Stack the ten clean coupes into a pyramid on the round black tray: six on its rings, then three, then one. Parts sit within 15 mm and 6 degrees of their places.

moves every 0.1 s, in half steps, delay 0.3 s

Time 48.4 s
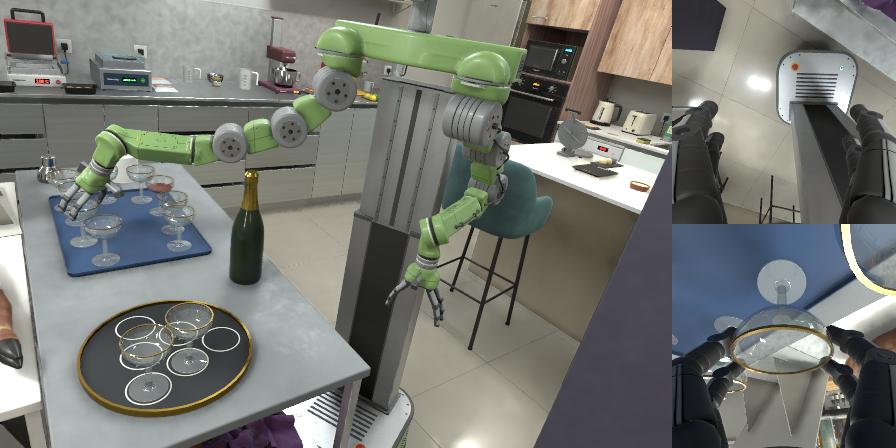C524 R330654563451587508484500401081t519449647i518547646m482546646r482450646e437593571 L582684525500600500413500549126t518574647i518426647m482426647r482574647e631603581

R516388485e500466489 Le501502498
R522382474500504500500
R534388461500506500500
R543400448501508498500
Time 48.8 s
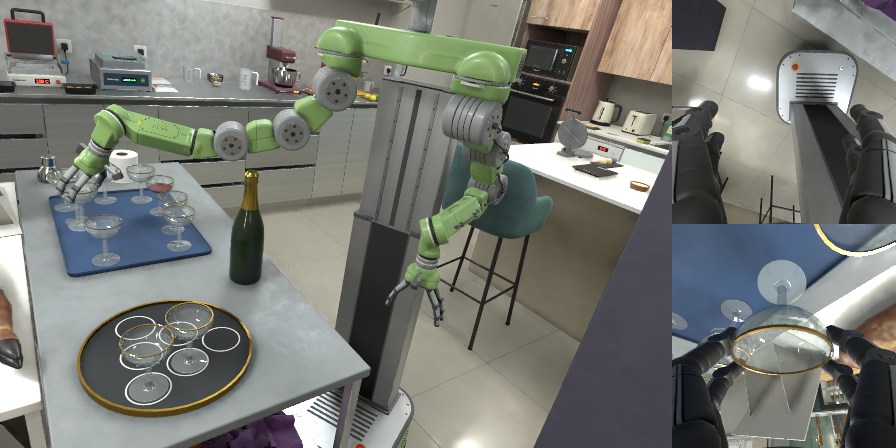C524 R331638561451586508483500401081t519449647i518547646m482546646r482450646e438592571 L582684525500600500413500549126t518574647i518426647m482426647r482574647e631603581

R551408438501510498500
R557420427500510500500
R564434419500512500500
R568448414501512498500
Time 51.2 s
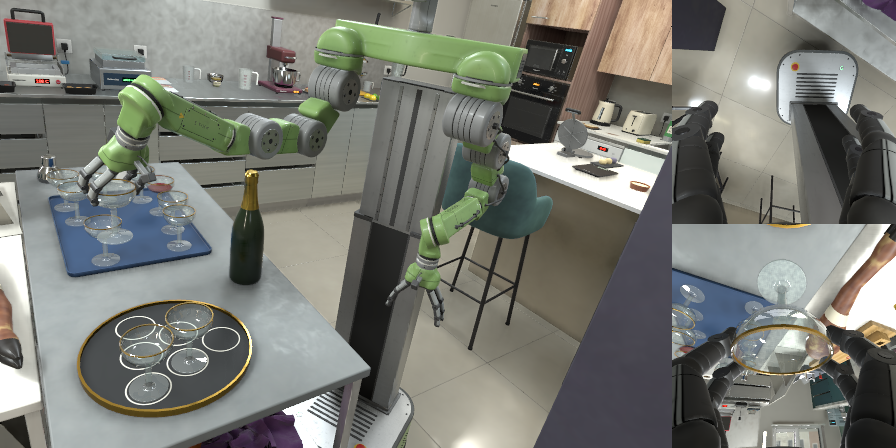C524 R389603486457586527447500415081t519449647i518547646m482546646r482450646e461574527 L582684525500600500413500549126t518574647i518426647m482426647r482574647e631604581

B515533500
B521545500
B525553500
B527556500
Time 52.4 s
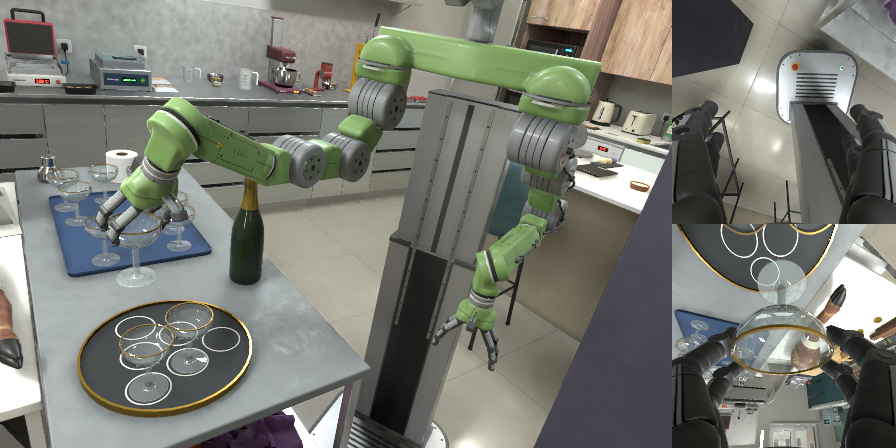C524 R417603447457586527447500415081t519449647i518547646m482546646r482450646e487574490 L609684485500600501413499549126t518574647i518426647m482426647r482574647e658603543

hold
hold
hold
hold
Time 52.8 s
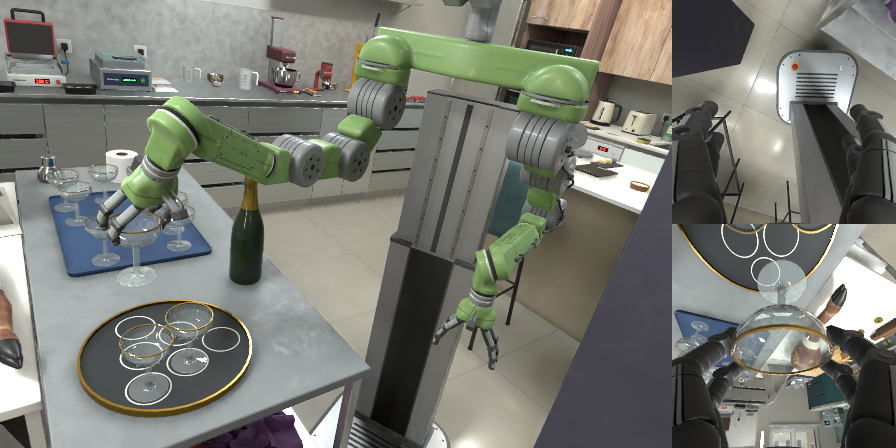C524 R416603449457587526447500415081t519449647i518547646m482546646r482450646e488574489 L609684487500600500413500549126t518574647i518426647m482426647r482574647e659603542

hold
hold
hold
R498514510
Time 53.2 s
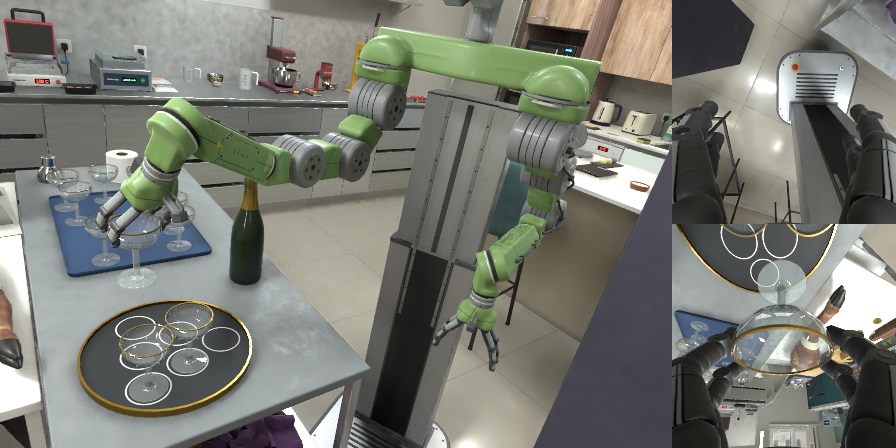C524 R417603447457586527447500415081t519449647i518547646m482546646r482450646e488574488 L609684485500600500413500549126t518574647i518426647m482426647r482574647e658604543

R498534512
R501562509
R501578503
R502590501
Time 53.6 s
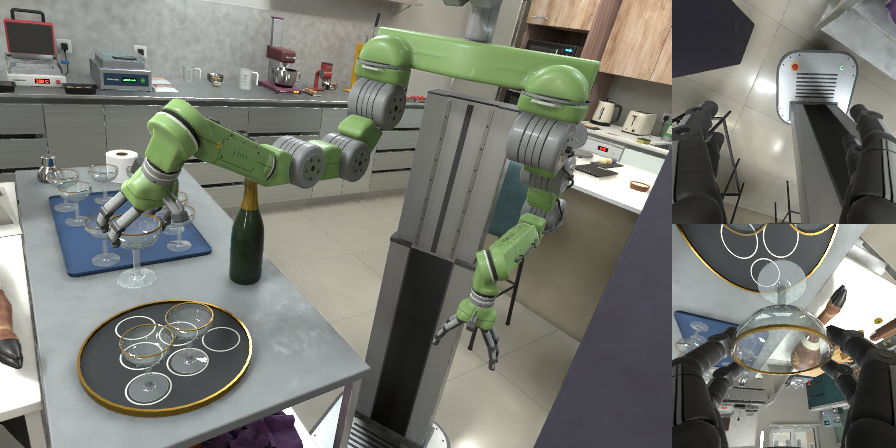C524 R416605448457586527447500415081t519449647i518547646m482546646r482450646e488574489 L609684486500600500413500549126t518574647i518426647m482426647r482574647e658604543

R501594503
R503596503498500499500
R503596503
R502592501
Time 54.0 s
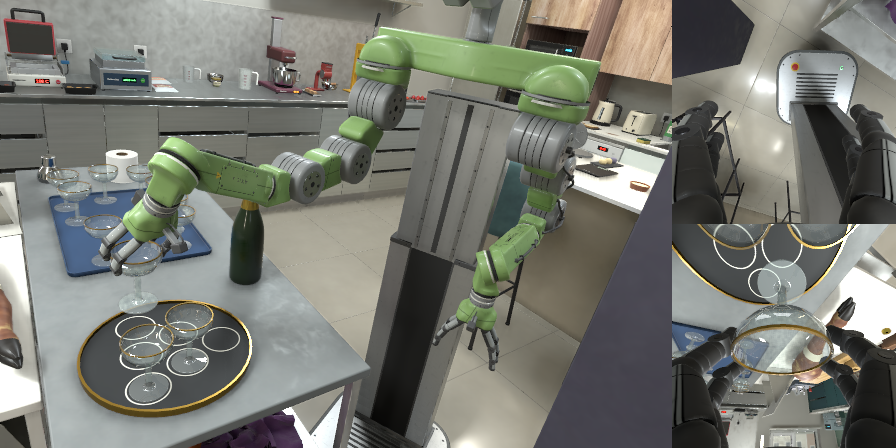C524 R416622449458586527447500415081t519449647i518547646m482546646r482450646e489584491 L609684486500600500413500549126t518574647i518426647m482426647r482574647e658604543

R502588501
R503572499
R504554501
R504536501
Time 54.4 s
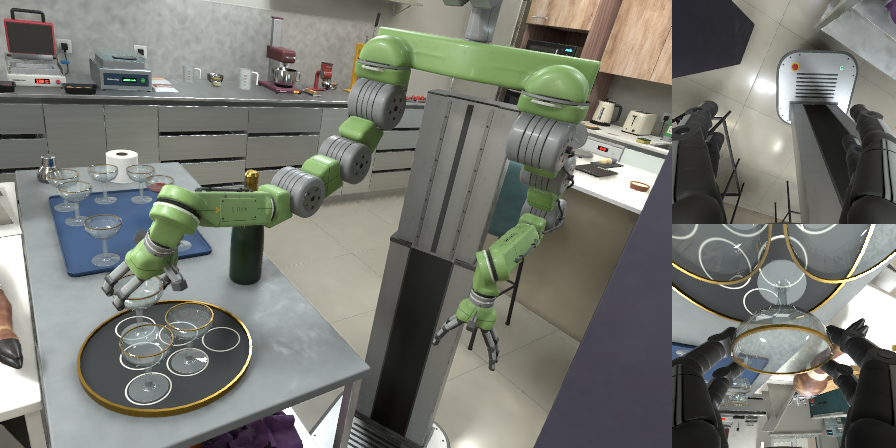C524 R416642449458587527447500415081t519449647i518547646m482546646r482450646e490593492 L609684486500600500413500549126t518574647i518426647m482426647r482574647e658604543

R503522503t499508500i500484499m501486499r500519499
R502510501t500503500i500495500m500495500r500506500
Rt500499500i500501500m500501500r500499500
Rt500499500i500501500m500501500r500499500
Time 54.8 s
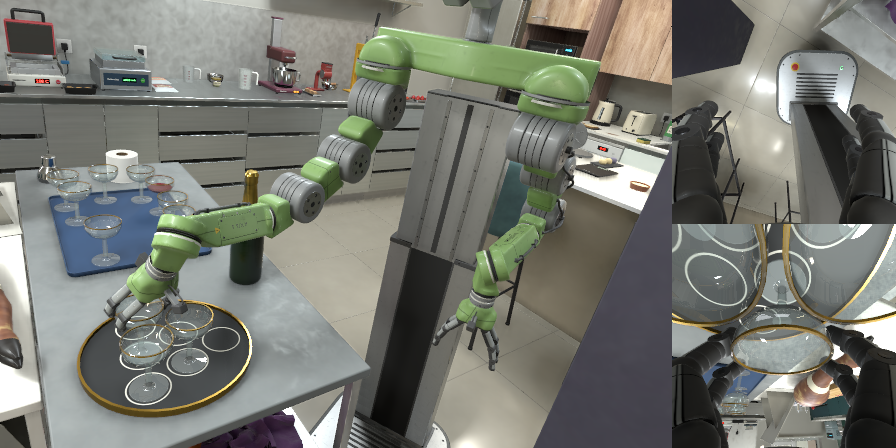C524 R416653449458587527447500415082t519449647i518547646m482546646r482450646e491596493 L609684486500600500413500549126t518574647i518426647m482426647r482574647e658604543

R501500503t500498500i500502500m500502500r500498500
Rt500498500i500502500m500502500r500498500
R501498503t500495500i500507500m500507500r500495500
R501488503t500492500i500511500m500512500r500491500
R502474501t500494500r500493500
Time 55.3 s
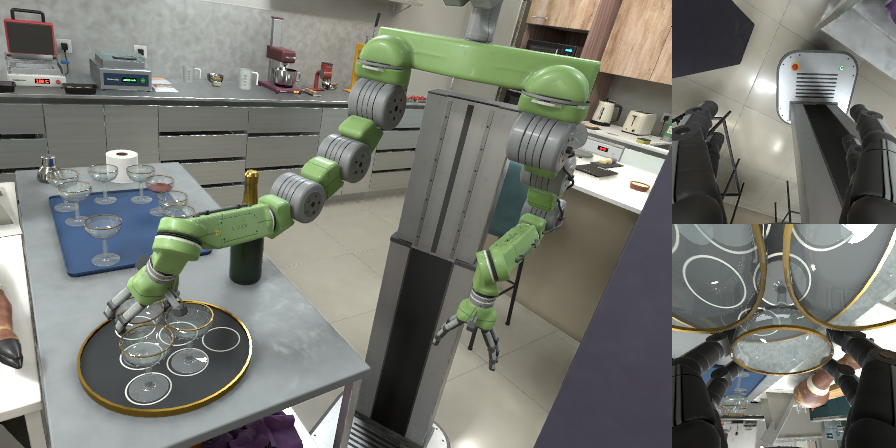C524 R416654449458587526447500415086t519447647i518549646m482548646r482448646e491596493 L609684486500600500413500549126t518574647i518426647m482426647r482574647e658604543

R501450503r500497500
R498428506i500502500
R484412520
R467410537
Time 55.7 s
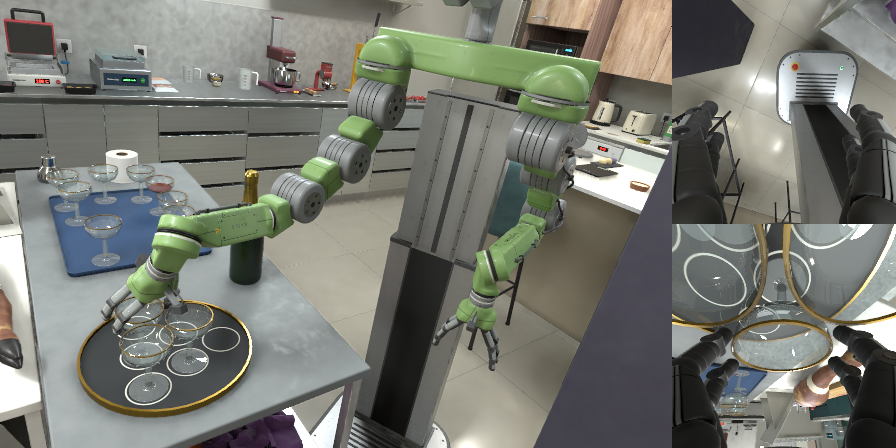C524 R416652449458587526447500415103t519440647i518559646m482558647r482440646e491596493 L609684486500600500413500549126t518574647i518426647m482426647r482574647e658604543

R451418558499500497500
R441432572
R435442583499498497500e465476536 Le500502500
R436450585
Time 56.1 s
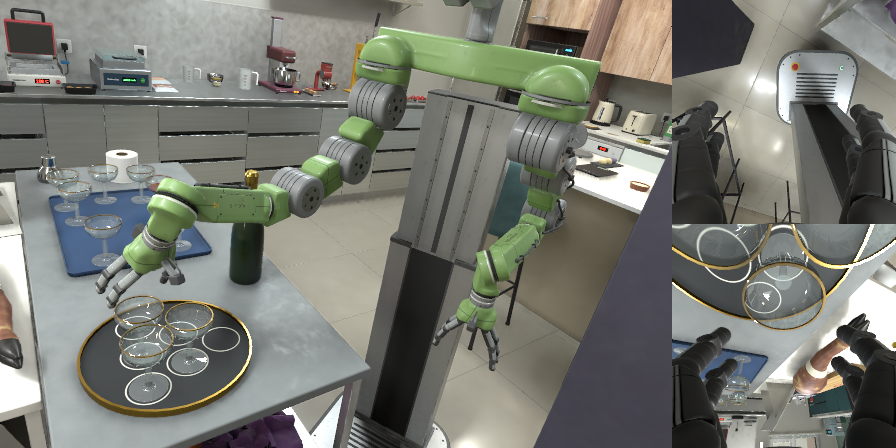C524 R413636452458587526447500415105t519439647i518560646m482560647r482440646e489593494 L609684486500600500413500549126t518574647i518426647m482426647r482574647e658604543

R437456590499498497500
R440462593
R443464596499500497500
R448468600499500497500
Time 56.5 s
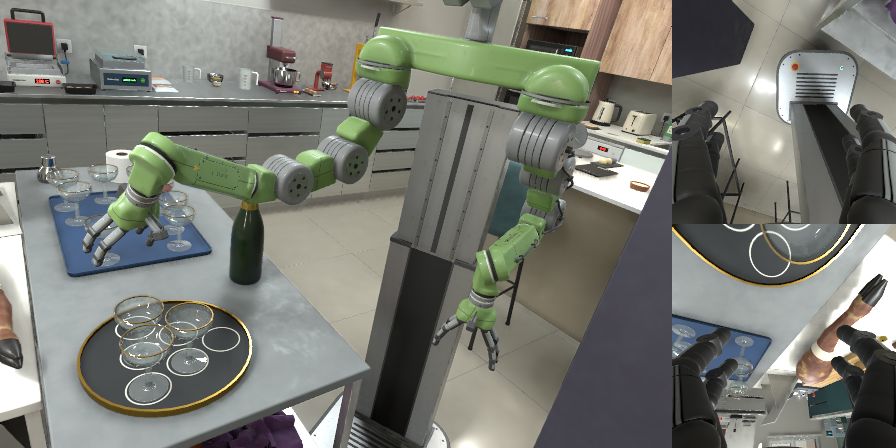C524 R400624468459588524448500414105t519439647i518560646m482560647r482440646e482589501 L609684486500600500413500549126t518574647i518426647m482426647r482574647e658604543

R452470602499498497500
R455470605499498497500
R460470607499498497500
R466470609499498497500
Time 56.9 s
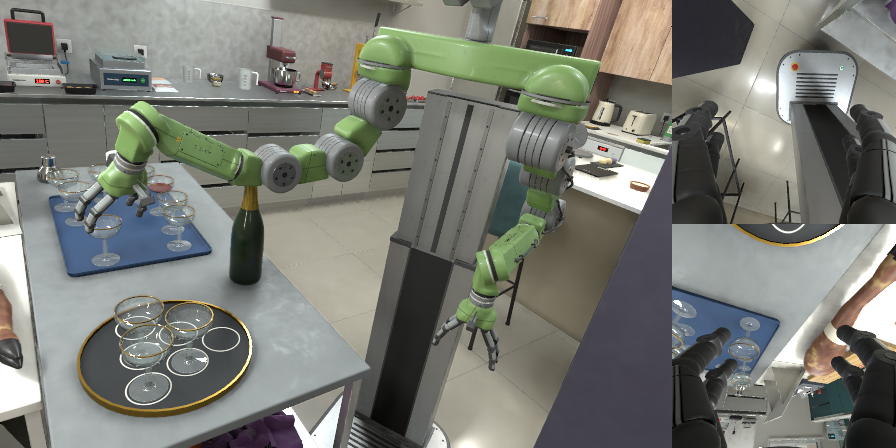C524 R388617487461589523449500414105t519439647i518560646m482560647r482440646e475586510 L609684486500600500413500549126t518574647i518426647m482426647r482574647e658604543

R472470609
R476470611499500497500
R482470613499498497500
R488470613499498497500
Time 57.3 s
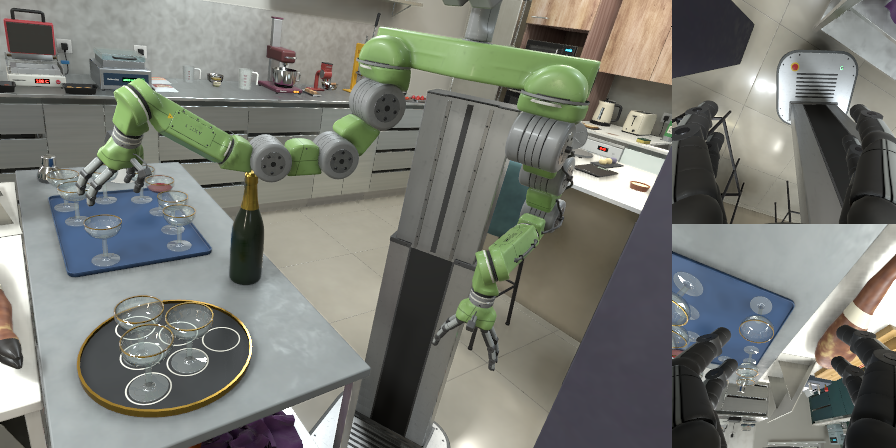C524 R379611509463590521450500413105t519439647i518560646m482560647r482440646e469584521 L609684486500600500413500549126t518574647i518426647m482426647r482574647e658604543

R494472613499498497500
R499472613499500497500
R503478614499500497500
R508484616499498497500e499484559 Le501502498
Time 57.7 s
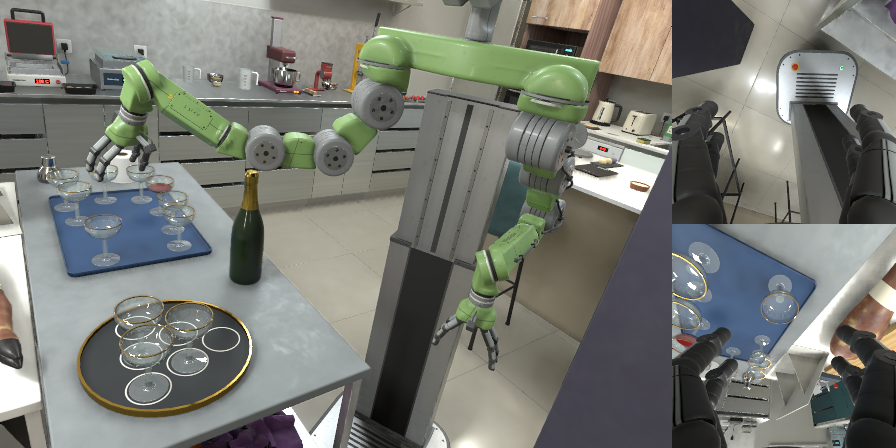C524 R374606531464591520452500412105t519439647i518560646m482560647r482440646e466581532 L609684486500600500413500549126t518574647i518426647m482426647r482574647e658604543

R513492616499498497500
R519500616499498497500
R522512613499498497500
R525522610499498497500
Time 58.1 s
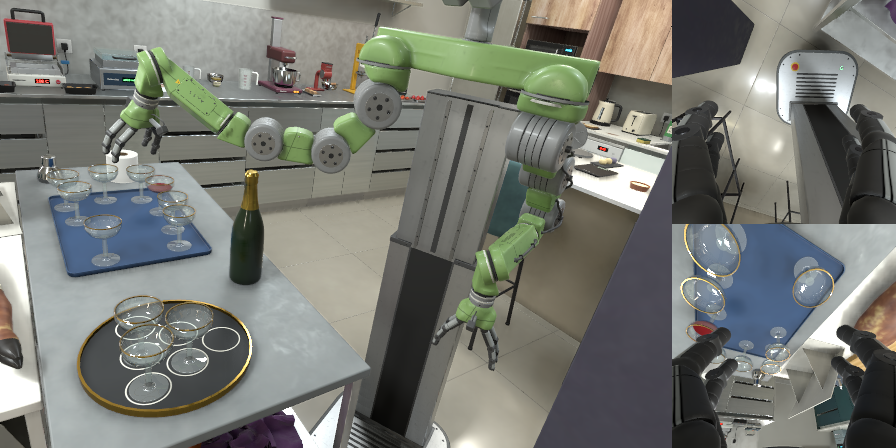C524 R374602555466592518453500412105t519439647i518560646m482560647r482440646e465579544 L609684486500600500413500549126t518574647i518426647m482426647r482574647e658604543

R528540602500500496500
R529556594
R526574580501500498500
R524586567
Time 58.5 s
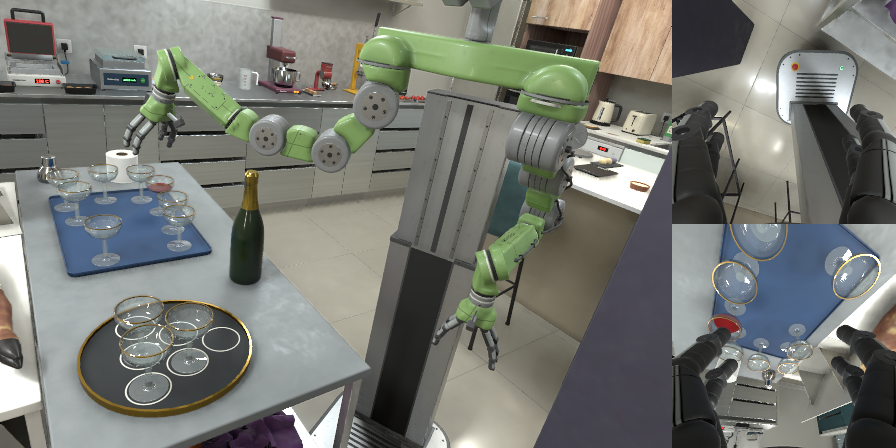C524 R378604578467593516454499411105t519439647i518560646m482560647r482440646e467580556 L609684486500600500413500549126t518574647i518426647m482426647r482574647e658604543

R520596550500498500500
R515602533
R510596519500500500500
R507584509
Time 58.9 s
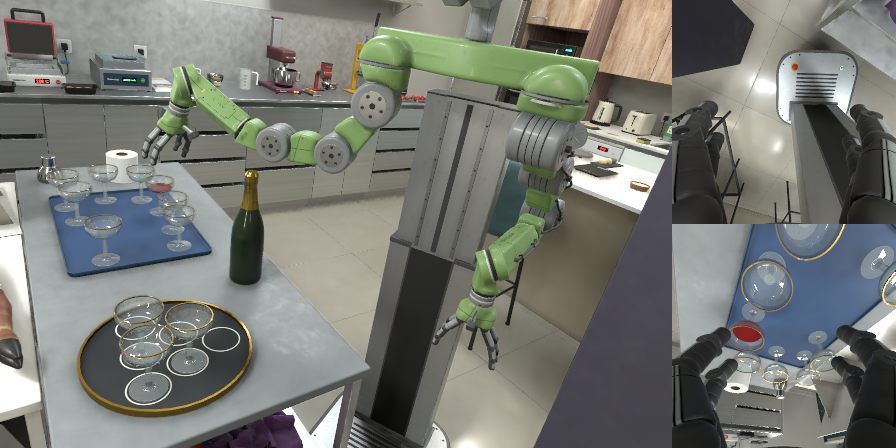C524 R383618596469594516454500411105t519439647i518560646m482560647r482440646e471587564 L609684486500600500413500549126t518574647i518426647m482426647r482574647e658604543

R503560503
R503538499
R503516499
R503504499
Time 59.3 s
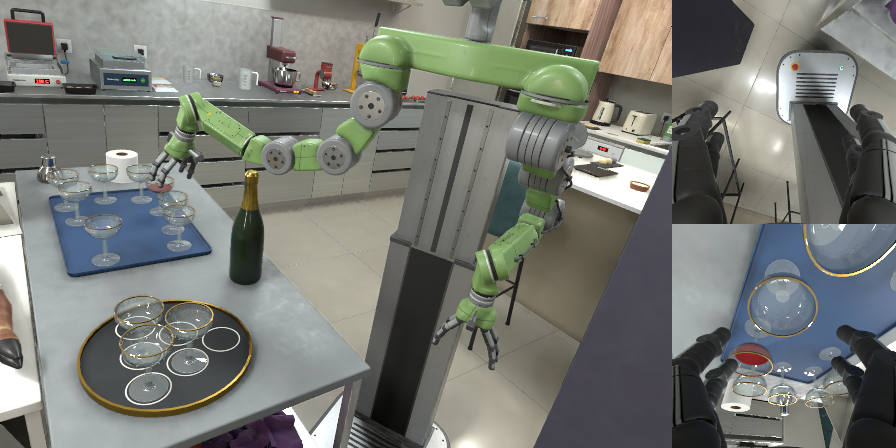C524 R385638601470594515455500411105t519439647i518560646m482560647r482440646e475596565 L609684486500600500413500549126t518574647i518426647m482426647r482574647e658604543

hold
hold
hold
hold
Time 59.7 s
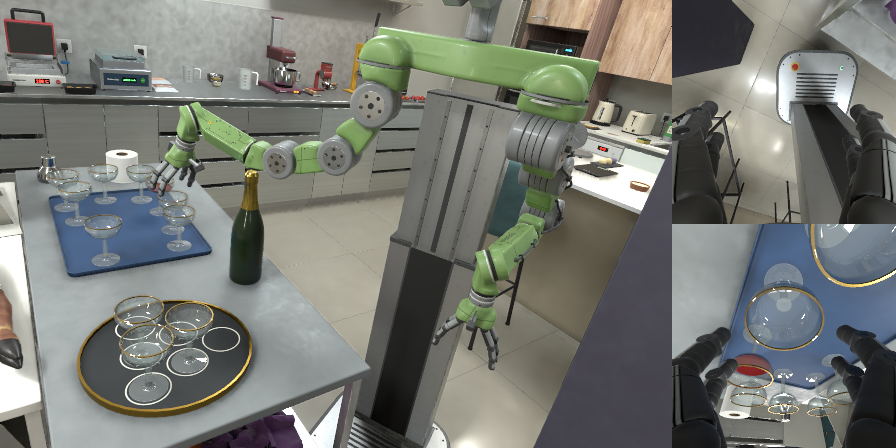C524 R385643601469594515455500411105t519439647i518560646m482560647r482440646e476598565 L609684486500600500413500549126t518574647i518426647m482426647r482574647e658604543

R501500496
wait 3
R501514498
R501532498
R501544498
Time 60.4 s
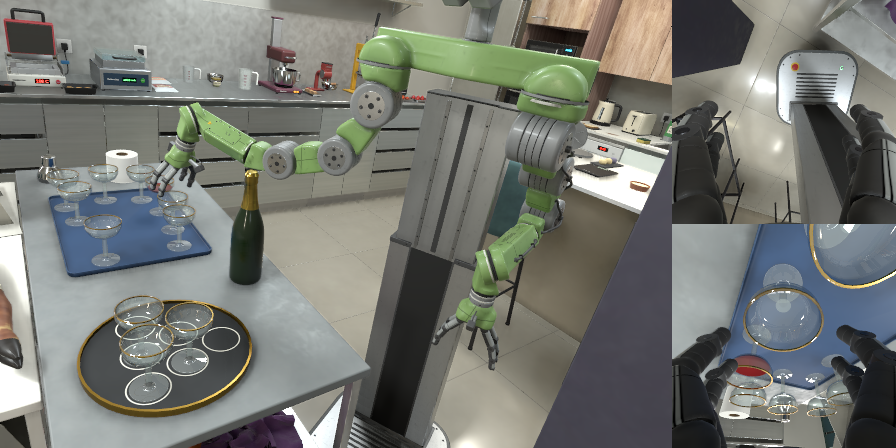C524 R385644601469594515455500411105t519439647i518560646m482560647r482440646e476599565 L609684486500600500413500549126t518574647i518426647m482426647r482574647e658604543

R501544498t500504500i500496500m500497500r500503500
R503536499500500500500t500509500i500491500m500491500r500509500
R503524499t500512500i500487500m500488500r500513500
R503510499i500487500m500488500r500513500
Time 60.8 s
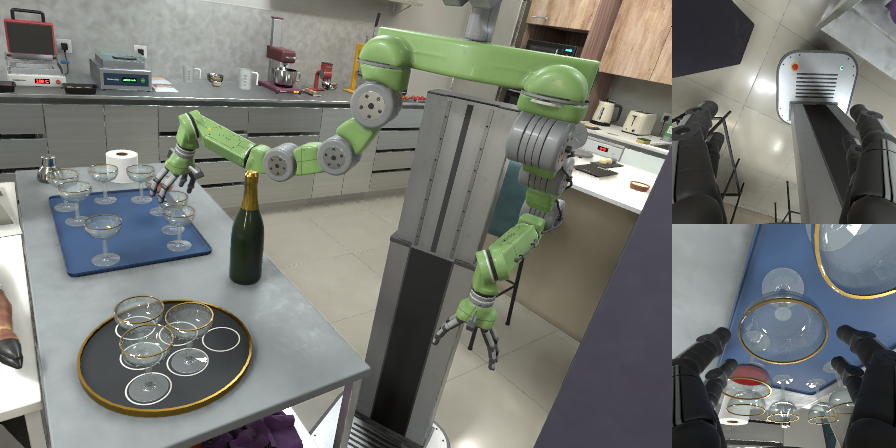C524 R385650601470594515455500411105t519439647i518560646m482560647r482440646e476600565 L609684486500600500413500549126t518574647i518426647m482426647r482574647e658604543

Rt500506499i500494500m500495500r500506500
Rt500492499i500500501m500499500r500500501
Rt500498500i500491500m500492500r500509500
Rt500506501i500482499m500483499r500518499
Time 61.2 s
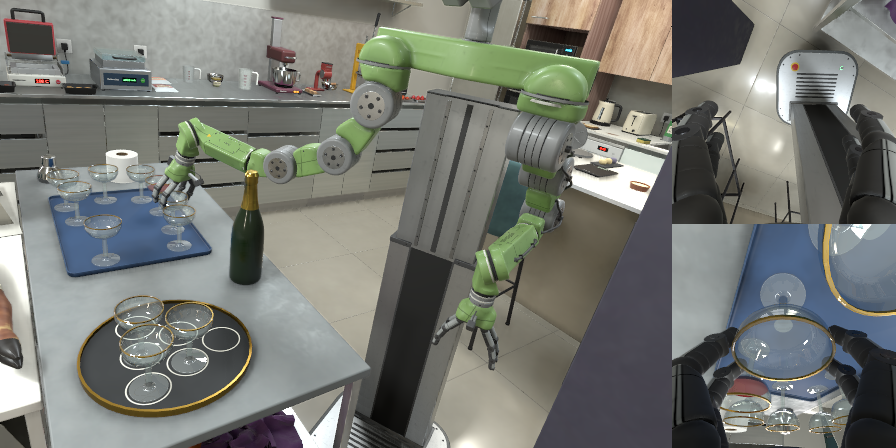C524 R385655601470594515455500411084t519450647i518550646m482549646r482451646e477602565 L609684486500600500413500549126t518574647i518426647m482426647r482574647e658604543

R500496500t500514501i500476498m500477498r500525498
R500486500
R503472499
R501444498
R501418496
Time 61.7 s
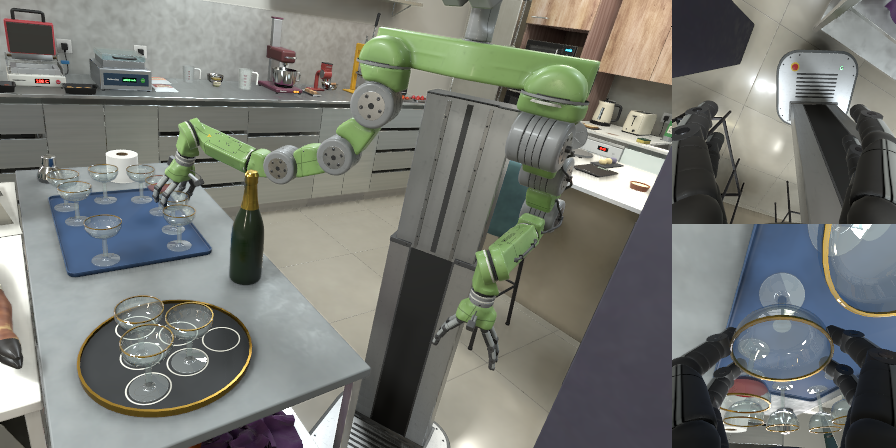C524 R385655601470594515455500411082t519449647i518547646m482546646r482451647e477602565 L609684486500600500413500549126t518574647i518426647m482426647r482574647e658604543

R500396494500498500500
R498386489500496500500
R494380483500494500500
R490380475501492498500
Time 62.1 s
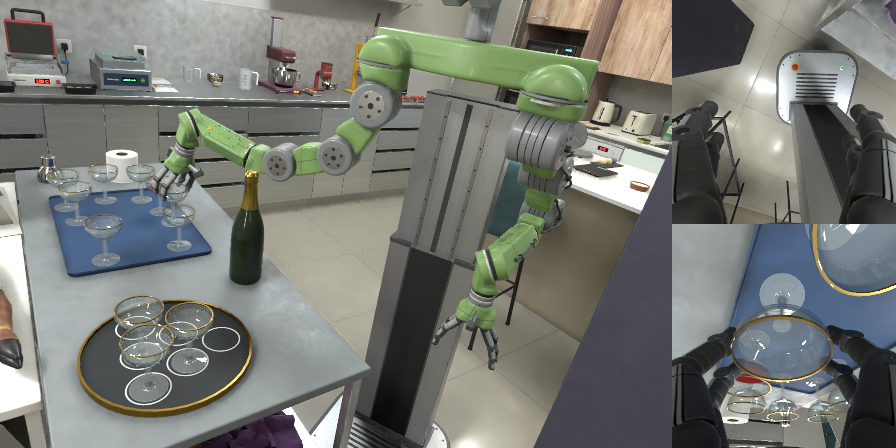C524 R385646601469594515455500411082t519449647i518547646m482545646r482451647e476599565 L609684486500600500413500549126t518574647i518426647m482426647r482574647e658604543

R485382465501490498500e472430496 Le503502499
R482386455500486500500e469428491
R480394446500482500500e473430488 Le501500498
R476400433500478500500
